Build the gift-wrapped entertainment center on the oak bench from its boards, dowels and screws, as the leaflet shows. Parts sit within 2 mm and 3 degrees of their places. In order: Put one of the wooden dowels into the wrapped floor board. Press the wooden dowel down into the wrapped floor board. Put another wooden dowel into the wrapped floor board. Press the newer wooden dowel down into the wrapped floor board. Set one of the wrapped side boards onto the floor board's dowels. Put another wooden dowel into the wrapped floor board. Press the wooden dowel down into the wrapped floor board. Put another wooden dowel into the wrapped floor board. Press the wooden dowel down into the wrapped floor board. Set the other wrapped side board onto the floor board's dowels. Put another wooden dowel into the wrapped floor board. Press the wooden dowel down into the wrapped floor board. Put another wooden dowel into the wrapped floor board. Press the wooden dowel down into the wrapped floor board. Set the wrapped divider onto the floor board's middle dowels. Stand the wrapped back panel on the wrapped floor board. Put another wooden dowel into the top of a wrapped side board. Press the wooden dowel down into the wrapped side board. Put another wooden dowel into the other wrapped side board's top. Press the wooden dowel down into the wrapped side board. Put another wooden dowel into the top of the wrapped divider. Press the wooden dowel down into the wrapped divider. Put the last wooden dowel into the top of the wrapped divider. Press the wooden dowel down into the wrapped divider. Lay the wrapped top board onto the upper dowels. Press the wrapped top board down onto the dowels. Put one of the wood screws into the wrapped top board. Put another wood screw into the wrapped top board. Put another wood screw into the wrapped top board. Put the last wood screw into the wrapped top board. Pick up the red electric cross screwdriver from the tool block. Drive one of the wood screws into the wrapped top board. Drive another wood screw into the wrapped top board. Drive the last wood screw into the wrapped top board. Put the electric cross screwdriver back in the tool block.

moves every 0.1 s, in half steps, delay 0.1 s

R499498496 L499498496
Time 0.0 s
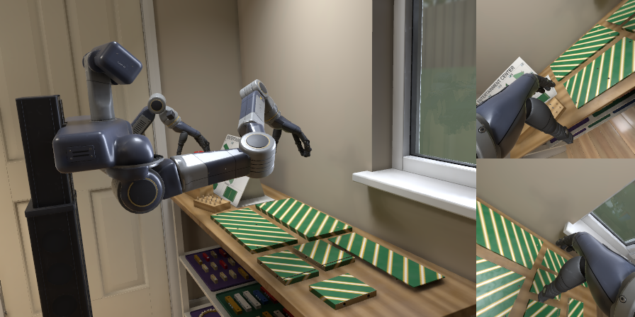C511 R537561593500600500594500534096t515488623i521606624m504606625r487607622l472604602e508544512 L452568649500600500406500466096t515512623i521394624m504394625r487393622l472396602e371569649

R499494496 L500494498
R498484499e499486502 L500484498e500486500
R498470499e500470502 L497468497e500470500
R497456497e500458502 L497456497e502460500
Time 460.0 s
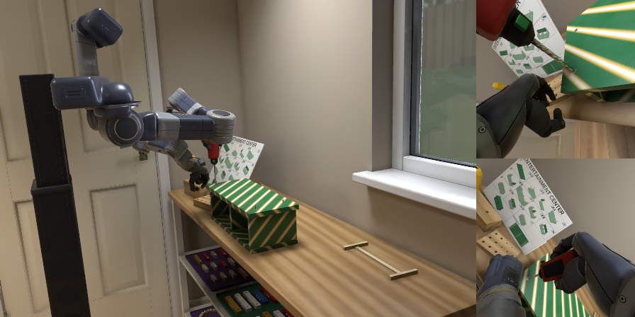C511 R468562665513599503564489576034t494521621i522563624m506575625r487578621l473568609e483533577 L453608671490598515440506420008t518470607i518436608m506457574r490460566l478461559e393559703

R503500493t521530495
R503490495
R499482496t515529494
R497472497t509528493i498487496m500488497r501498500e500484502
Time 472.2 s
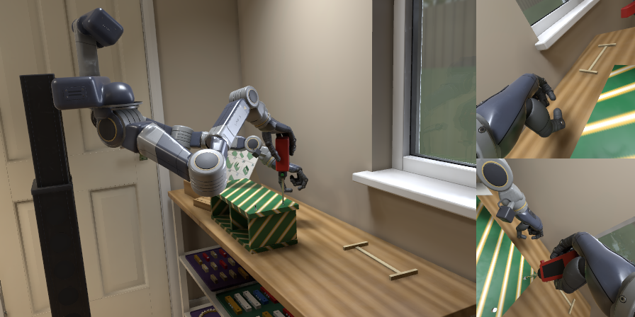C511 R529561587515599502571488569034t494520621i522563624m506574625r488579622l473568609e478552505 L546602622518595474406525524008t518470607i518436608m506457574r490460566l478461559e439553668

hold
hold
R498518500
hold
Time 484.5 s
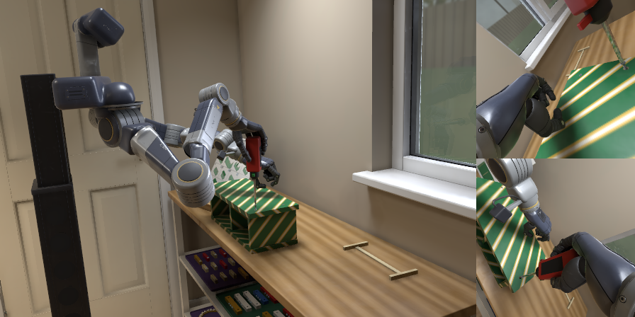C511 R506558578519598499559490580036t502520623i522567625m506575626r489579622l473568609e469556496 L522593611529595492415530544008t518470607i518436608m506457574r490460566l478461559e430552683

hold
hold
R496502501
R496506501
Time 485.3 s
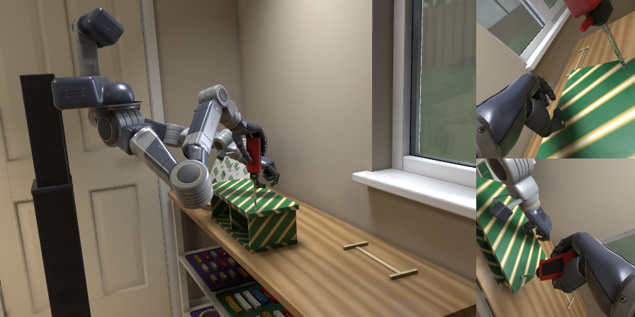C511 R506559578520598499559489580035t498520622i522565624m506574626r489580622l473568609e468557496 L522593611530595492415530544008t518470607i518436608m506457574r490460566l478461559e430552683

Rt506529493 L500500500
R498510500i499492498m499489497
hold
R498510499
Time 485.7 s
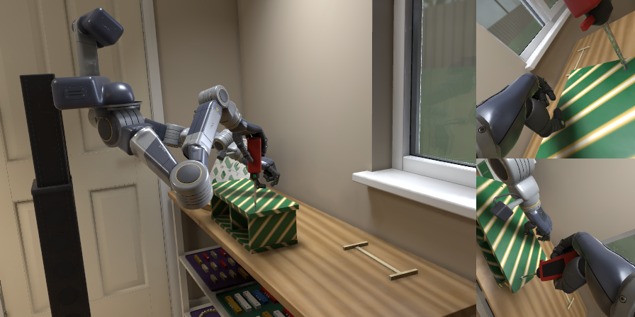C511 R506559578520598499558489581034t495520621i522564624m506574625r489580622l473568609e468557496 L522593611529595492415530544008t518470607i518436608m506457574r490460566l478461559e430552683

R498510499
Rt509527495i500494499m500490498
R498510500t509526495i500495499
R498512500t510525496
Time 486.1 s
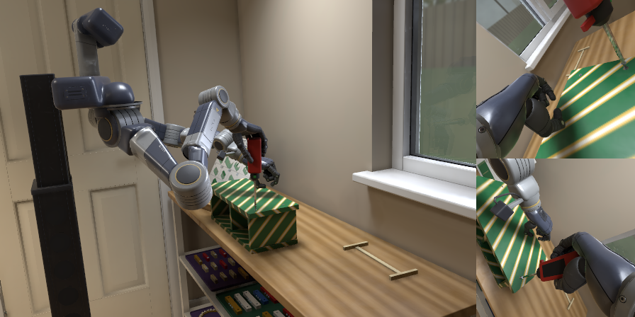C511 R506559578520598499558489581034t494520621i522564624m506574625r489580622l473568609e468557496 L522593611529595492415530544008t518470607i518436608m506457574r490460566l478461559e430552683

Rt510524496i499496499m499491498
Rt510523496
Rm499492498r499497500
R498512499t510523497i500496499
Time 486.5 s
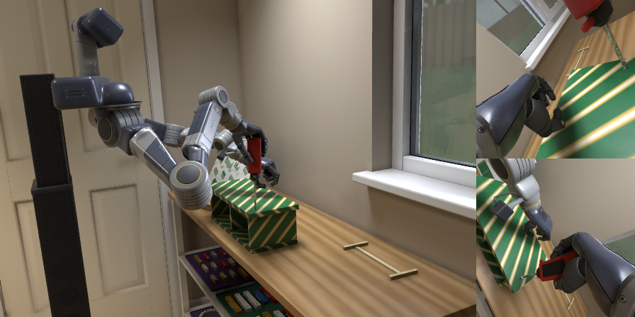C511 R506559578520598499558489581034t495520622i522564624m506574626r489580622l473568609e468557496 L522593611529595492415530544008t518470607i518436608m506457574r490460566l478461559e430552683

Rt509525496i500495499m499491498
R496512499t508528494i500493498m499490497r500496500
R496512501
R498512500
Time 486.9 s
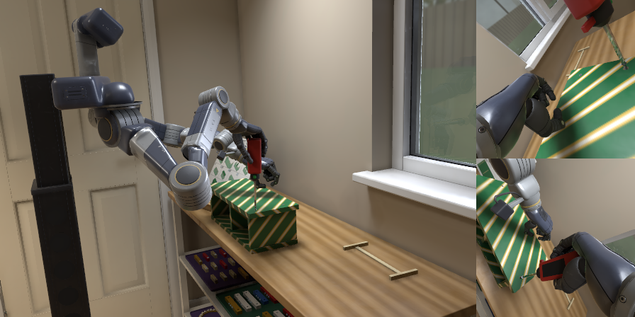C511 R506560578520598499558489581034t495520622i522564624m506574625r488580622l473568609e468558496 L522593611529595492415530544008t518470607i518436608m506457574r490460566l478461559e430552683

R498512500
Rt510529495
hold
R496512501
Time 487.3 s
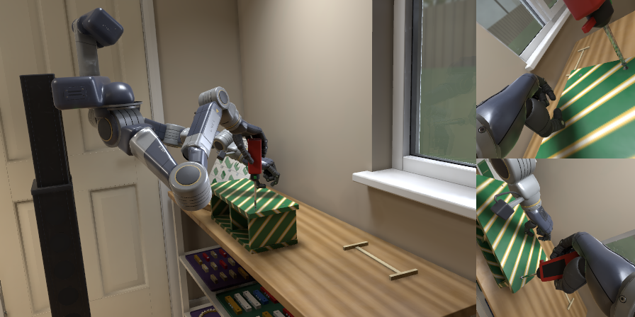C511 R506560578520598499558489581033t494520621i522563624m506574625r488580622l473568609e468558496 L522593611529595492415530544008t518470607i518436608m506457574r490460566l478461559e430552683

Rt511528495i499495499m500490498
R496512499t511526495i499496499m500491498
R498512499t512524496i499497499
R498514500t512523497m499492499
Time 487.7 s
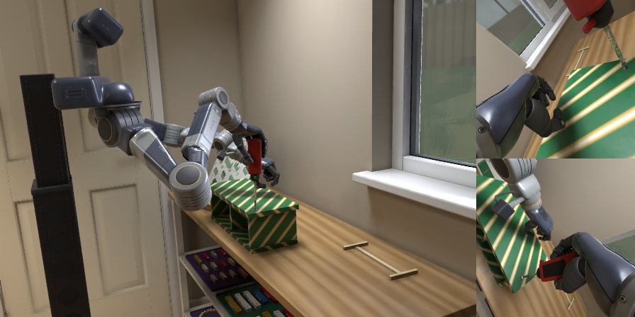C511 R506560578520598499558489581034t494520621i522563624m506574625r488580622l473568609e468558496 L522593611529595492415530544008t518470607i518436608m506457574r490460566l478461559e430552683

Rr500497500
Rt511525496
hold
hold
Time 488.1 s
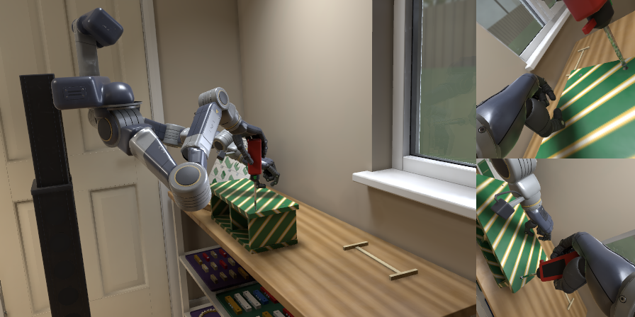C511 R506560578520598499558489581034t494519621i522564624m506574625r488580622l473568609e468558496 L522593611529595492415530544008t518470607i518436608m506457574r490460566l478461559e430552683

hold
R496514499t512524496m499491498
hold
hold
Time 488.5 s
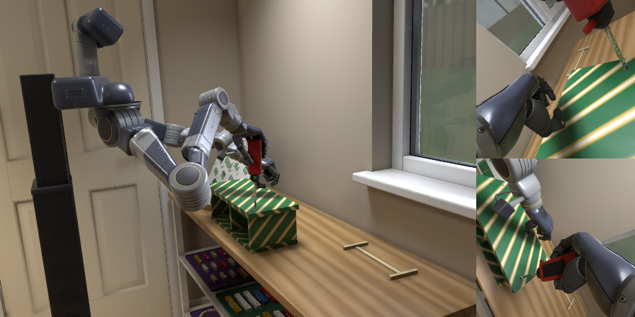C511 R506560578520598499558489581034t494520621i522564624m506574625r488580622l473568609e468558496 L522593611529595492415530544008t518470607i518436608m506457574r490460566l478461559e430552683

R498514500t512526496i500495499r500496500
Rt512529495i500494499m500490498
Rt513529494i499493498
Ri499494498
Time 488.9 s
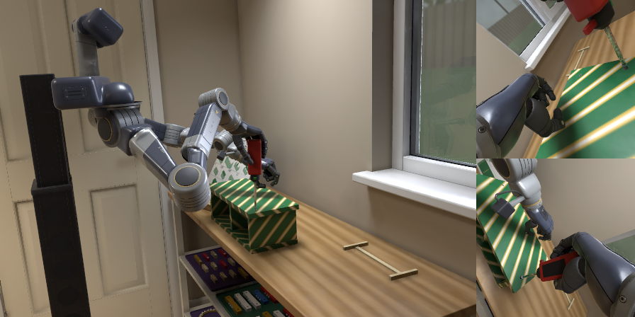C511 R506561578520598499558489581034t495520621i522564624m506574625r488580622l473568609e467558496 L522593611529595492415530544008t518470607i518436608m506457574r490460566l478461559e430552683

R498514500t513527496i499495499
hold
R496514501
Rt513525496i500496499m499491498
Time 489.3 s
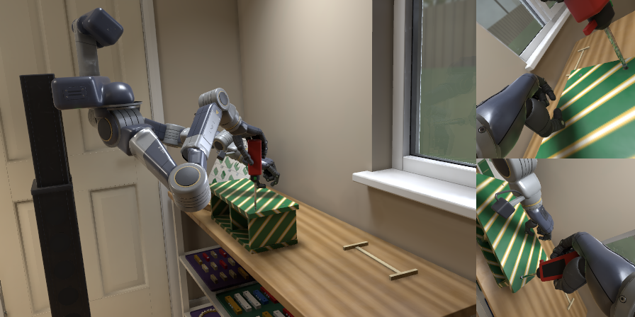C511 R506561578520598499558489581034t495520622i522564624m506574625r488580621l473568609e467558496 L522593611529595492415530544008t518470607i518436608m506457574r490460566l478461559e430552683

Rt513523497i500497499m499492498r500497500
R498514500t513521497i500498499
Rt512521498
R496516499t513523497i499497499
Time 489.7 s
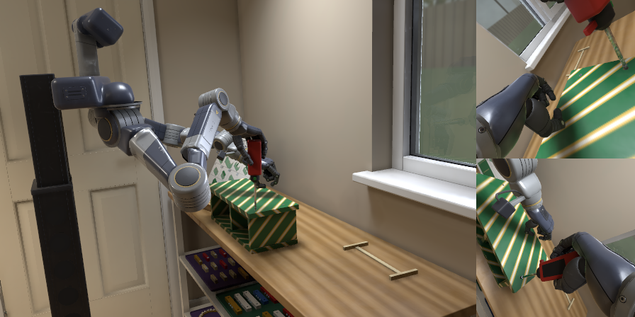C511 R506561578520598499558489581034t495519622i522564624m506574625r488580621l473568609e467559496 L522593611529595492415530544008t518470607i518436608m506457574r490460566l478461559e430552683

Rt513530494i499493498m499490497r500496500
Rt514532493i499492498m499489497
Rt514533493
R498514500i499492498r500495500
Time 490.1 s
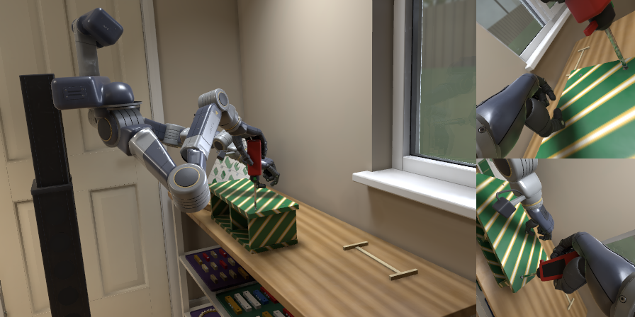C511 R506561578521598499558489581034t495520621i522564624m506574625r488580621l473568609e467559496 L522593611530595492415530544008t518470607i518436608m506457574r490460566l478461559e430552683

R498516500
Rt515531494i499493498
Rt515529495i499495499m499490498r500496500
Rt515527495m499491498
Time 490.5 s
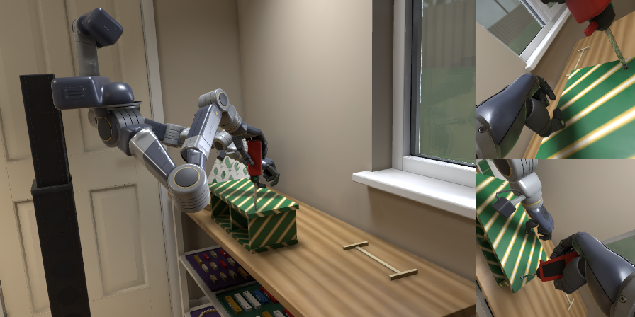C511 R506561578521598499558489581034t494520621i522563624m506574625r488579621l473568609e467559496 L522593611529595492415530544008t518470607i518436608m506457574r490460566l478461559e430552683

Rt515526496i500496499
R498516500t515525496
Rr500497500
Rt514525497i499497499
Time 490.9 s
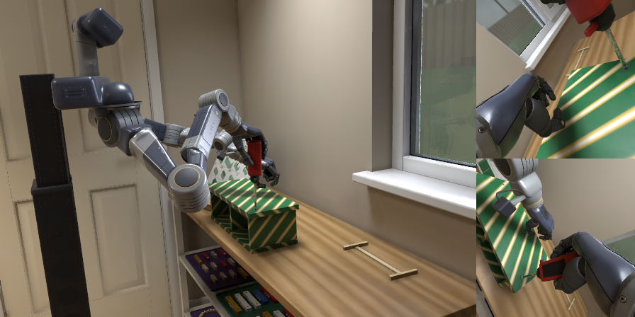C511 R506561578520598499558489581034t495519621i522564624m506574625r488579621l473568609e467559496 L522593611529595492415530544008t518470607i518436608m506457574r490460566l478461559e430552683

Rt514526496i499496499
Rt515528495i499495498r500496500
hold
Rt515530494i500493498m500490498
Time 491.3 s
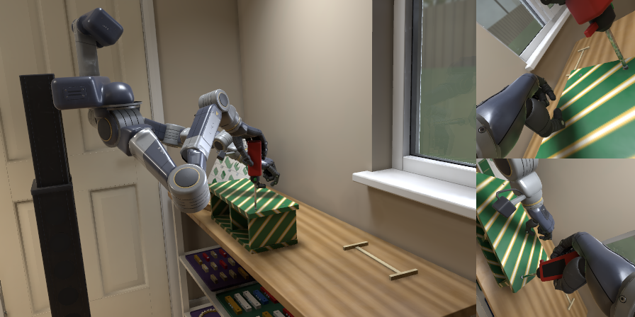C511 R506562578520598499558489581034t495519621i521564624m506574625r488579621l473568609e467559496 L522593611529595492415530544008t518470607i518436608m506457574r490460566l478461559e430552683

Rt515531494
Rt515532493
R496516501t515531494m499490498
Rt515530494
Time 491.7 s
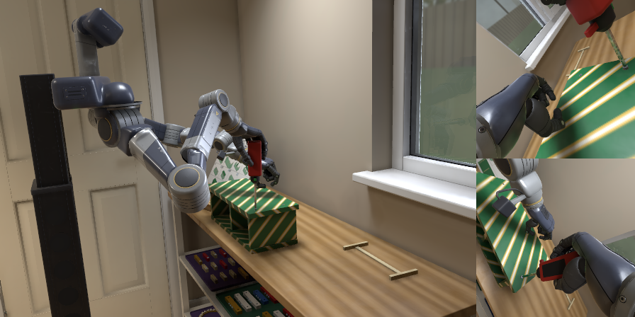C511 R506562578520598498558489581034t495520621i522563624m506574625r488579621l473568609e467559496 L522593611529595492415530544008t518470607i518436608m506457574r490460566l478461559e430552683

R496516501t521530494i498493498m498490498
Rt521529495r500497500
Ri499494498
R498518500i499493498
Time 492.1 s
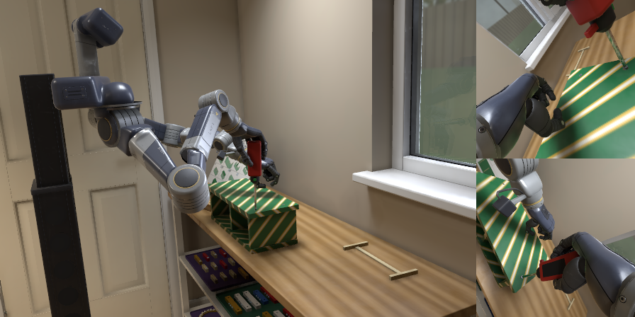C511 R506562578521598498558489581034t497519622i521564624m505574625r488579621l473568609e467559496 L522593611530595492415530544008t518470607i518436608m506457574r490460566l478461559e430552683

Rt518528495
hold
hold
R498518500
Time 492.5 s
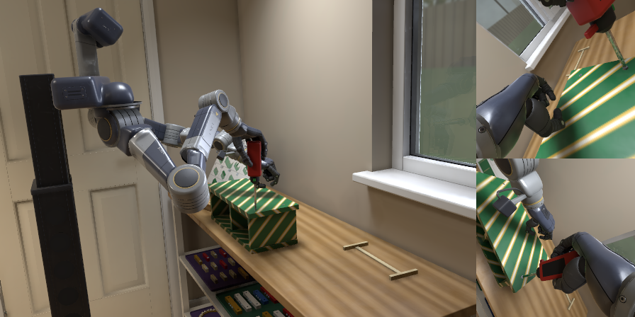C511 R506562578520598498558489581035t497519622i521565624m505574625r488579621l473568609e467559496 L522593611530595492415530544008t518470607i518436608m506457574r490460566l478461559e430552683

hold
hold
hold
R498518500
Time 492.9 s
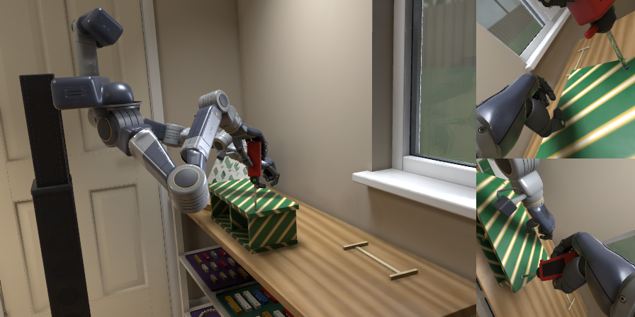C511 R506562578520598498558489581035t497519622i521565624m505574625r488579621l473568609e467559496 L522593611530595492415530544008t518470607i518436608m506457574r490460566l478461559e430552683

hold
hold
hold
R498518500
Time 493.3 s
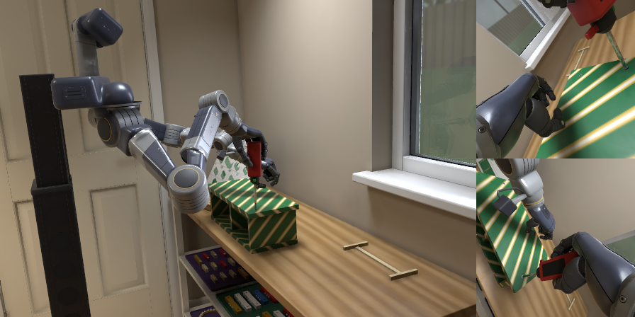C511 R506562578520598498558489581035t497519622i521565624m505574625r488579621l473568609e467560496 L522593611530595492415530544008t518470607i518436608m506457574r490460566l478461559e430552683

hold
hold
R498518500
hold
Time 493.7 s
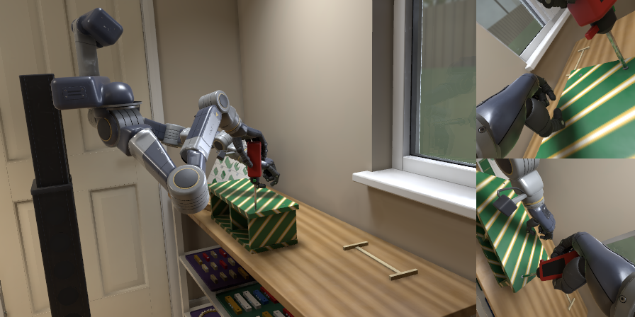C511 R506562578520598498558490581035t497519622i521565624m505574625r488579621l473568609e467560496 L522593611530595492415530544008t518470607i518436608m506457574r490460566l478461559e430552683

hold
R498518500
hold
hold
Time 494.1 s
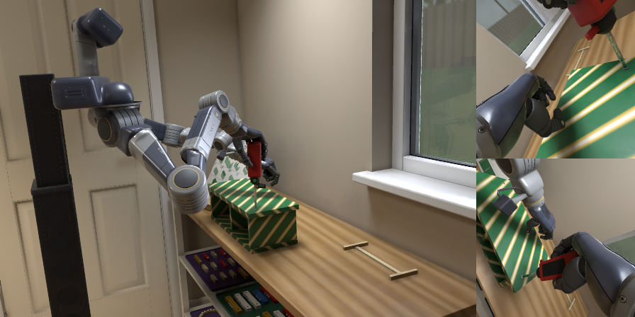C511 R506563578520598498558489581035t497519622i521565624m505574625r488579621l473568609e467560496 L522593611530595492415530544008t518470607i518436608m506457574r490460566l478461559e430552683

hold
hold
R498520499
hold
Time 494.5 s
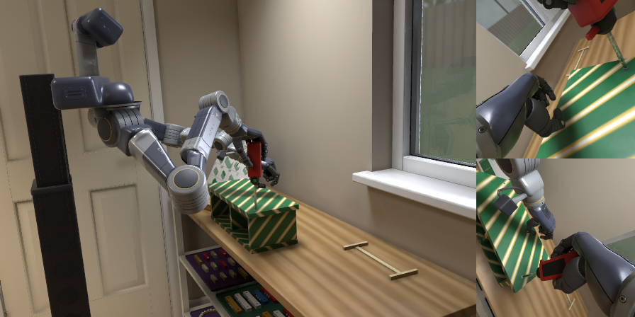C511 R506563578520598498558490581035t497519622i521565624m505574625r488579621l473568609e467560496 L522593611529595492415530544008t518470607i518436608m506457574r490460566l478461559e430552683

R498520500
R498520500
R498520500
hold
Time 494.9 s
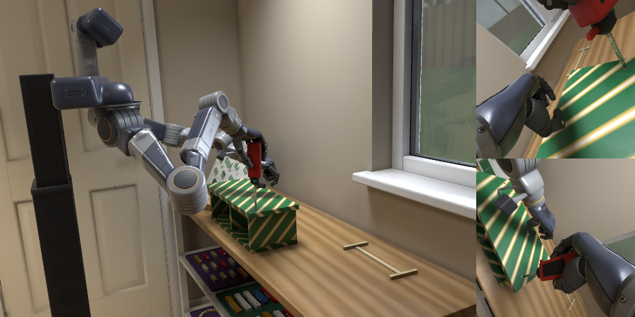C511 R506563578521598498557489581035t497519622i521564624m505574625r488579621l473568609e466560496 L522593611530595492415530544008t518470607i518436608m506457574r490460566l478461559e430552683

R498520500
hold
R498520500
hold
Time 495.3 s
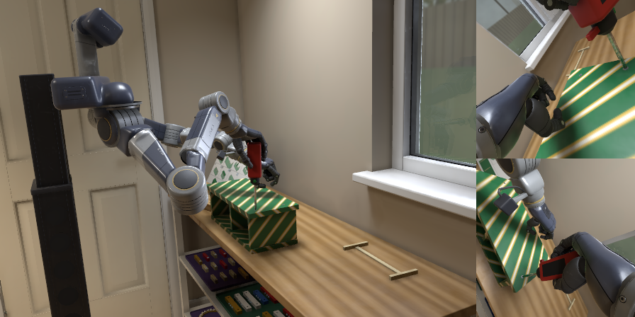C511 R506563578521598498557489581035t496519622i521564624m505574625r488579621l473568609e466560496 L522593611530595492415530544008t518470607i518436608m506457574r490460566l478461559e430552683

Rt520530495
hold
hold
R498522499
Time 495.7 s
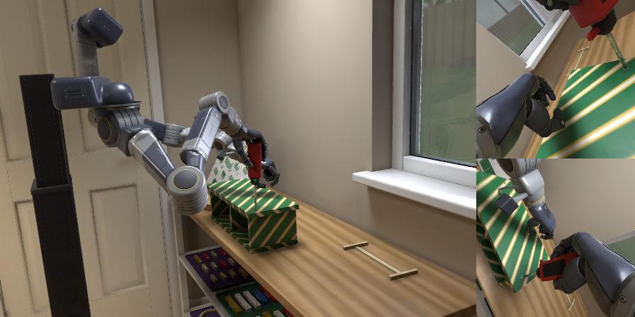C511 R506563578521598498557489581034t496519622i521564624m505574625r488579621l473568609e466560496 L522593611530595492415530544008t518470607i518436608m506457574r490460566l478461559e430552683

Re486512495
hold
R498522500
hold
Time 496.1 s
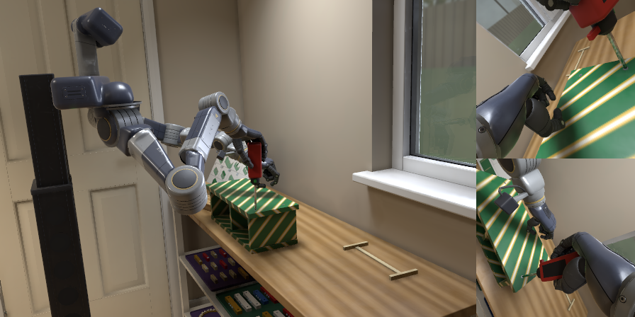C511 R506563578521598498557489581034t495519621i521563624m505573625r488579621l473568609e466560495 L522593611530595492415530544008t518470607i518436608m506457574r490460566l478461559e430552683

hold
hold
hold
Rt521529495
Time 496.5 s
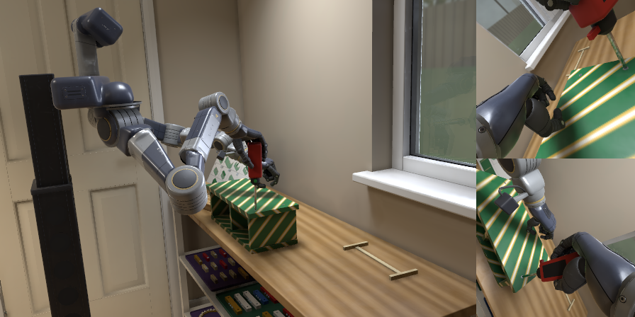C511 R506563578521598498557489582034t494519621i521563623m505573625r488579621l472568609e466560495 L522593611530595492415530544008t518470607i518436608m506457574r490460566l478461559e430552683

hold
R498518500t521529496l500498500
R496508501
R496496499
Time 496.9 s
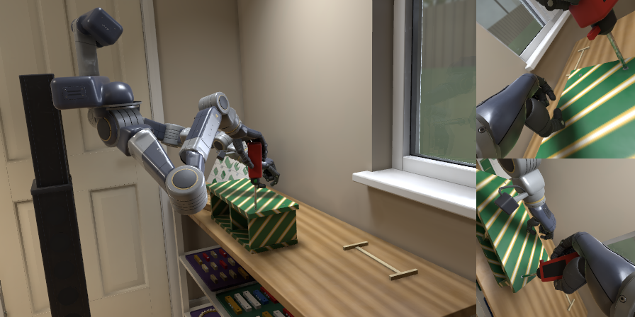C511 R506563578521598498557489582034t495519621i521563623m505573625r488579621l472567609e466560495 L522593611530595492415530544008t518470607i518436608m506457574r490460566l478461559e430552683

R498488499
R498480500t514526495l500501500
R497468503t507525494i499488496r500498500
R494460510502504501500t501526493i499484495r500498500 L486498510500494498500
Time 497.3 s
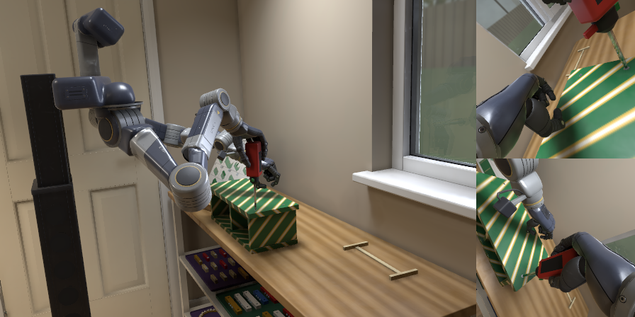C511 R506561578519598498558491581037t508520624i521569625m504574626r488577622l472566609e468558496 L522594611529595492415530544008t518470607i518436608m506457574r490460566l478461559e430552683

R491456533499510506500t499528492i499483495m500488497 L454496533498482499500
R487454559496516511500t499530491i499483495m501488496r500497500e570430553 L429492554496470501500e438538535
R485458576496520511500e572424571 L421486564498464500500e434538532
R484466582496522509500t501528492i499485495r501497499 L421484564498464500500e438536525
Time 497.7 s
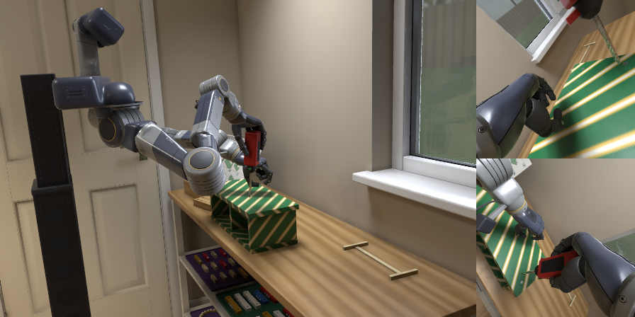C511 R505552584513599497564494576036t503520623i521568625m504575626r488578622l472567609e478547502 L514593617530595494410531532008t518470607i518436608m506457574r490460566l478461559e422558688

R487472585496522507500t503527493i499486496r501496499l500499500 L422486560499464502500e441532520
R488476589495522505500t504526494i500487496r501496499l501499500e542436599 L425486557500464502500e448526514
R487482592495524503500i500488497m500489497r500497500e531424595 L427486556503462503500e453522511
R487488593497526503500t505526495i499489497l501500500e520432600 L428490558503462503500e456520506
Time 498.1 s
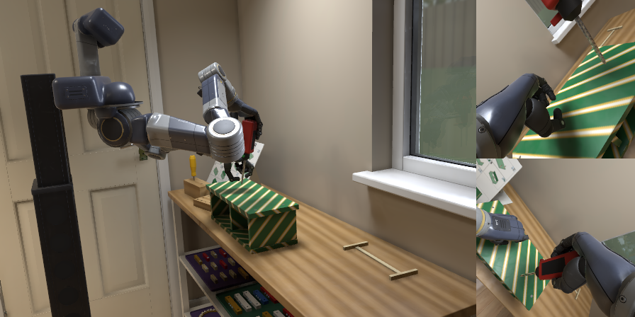C511 R502546603506599492576501565035t499520622i521566624m505574626r488579622l472567609e490533523 L498589631531595501405531506008t518470607i518436608m506457574r490460566l478461559e408565692

R485492594496526501500t505525495i499490497e508444605 L429494558503464503500e458518506
R485494592496526499500t506524495e498442603 L431498557503464503500e462516503
R489496591497526497500t506523495i499491497m500490497e490450603 L433502557505464505500e463516501
R490498587497526497500t506522496e480468606 L437508556507464504500e463514501
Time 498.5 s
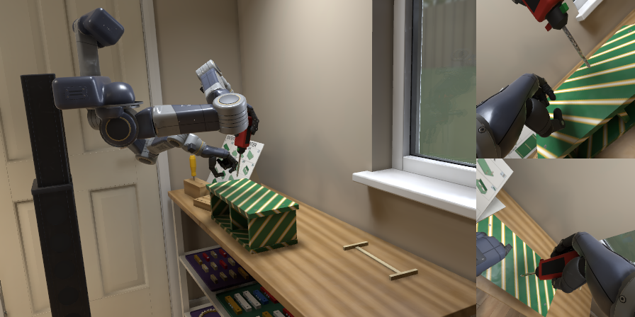C511 R499545624502599487588505548035t499520623i522566625m505574626r488579622l473567609e492518545 L482588644528595510407530480008t518470607i518436608m506457574r490460566l478461559e398570694

R488502581497528497500e474482605 L439514556505464503500e461514499
R489504577497528495500t505525494i499489497e466488601 L439520556505464503500e459514500
R490506572498528492500t504527494i499488497m500489497e459492596 L441528555507464504500e458514498
R491506566498530490500r501497499e453494589 L444536557509464504500e456510496
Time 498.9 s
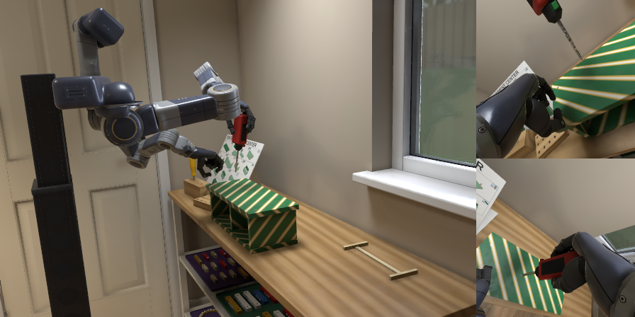C511 R498546643501599484596504528036t500520623i521566625m506574626r488578622l473567609e487513568 L469590657522595520415529456008t518470607i518436608m506457574r490460566l478461559e388573694

R491506558500530490500e448496584 L445544556509464502500e452508497
R492506551500530490500t505525495i500489497e446500577 L447552556507464503500e452506497
R493508541500532490500t506523495i500491497m499490497r500498500e443502571 L449560555507464503500e455506494
R493508532502532489500t507522496e443504563 L453566554508464500500e459506493
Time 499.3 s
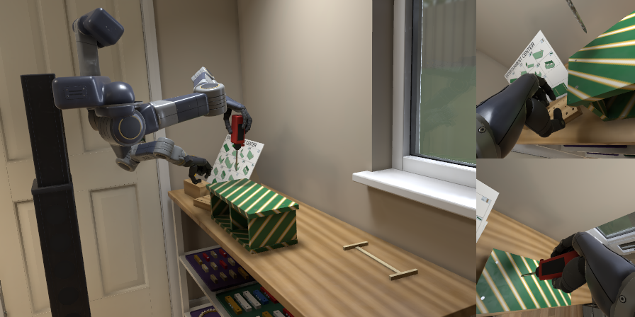C511 R496548657504598482600497505035t499520623i522566625m506574626r489579621l473567609e476512587 L457600671514594530429531436008t518470607i518436608m506457574r490460566l478461559e377575693

R495508524502530489500t507521496i499492497m500491497l499500500e445504554 L455574554508466500500
R495506514502526489500t506522496m500490497 L463566544509472502500
R497502503501514494500t504525495i499490497 L479536524504484501500
Rt503528493i499488497m500489497r500497500
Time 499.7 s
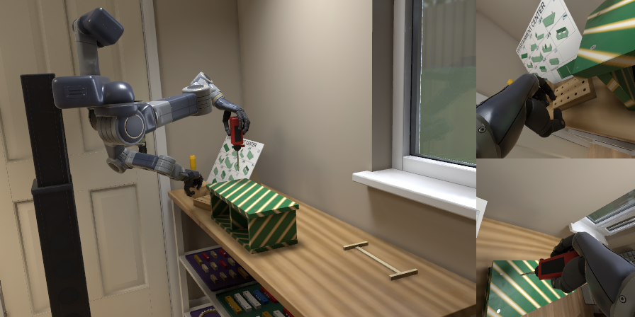C511 R495550663507598481598490482036t501519623i522567624m506574626r489579622l472566609e464513599 L447615683505592538447535423008t518470607i518436608m506457574r490460566l478461559e369576692

Rt503529492i499487496m500488496
Rt504528493i499488496
Rt505527494i499489497m499489497
Rt506526494i499490497
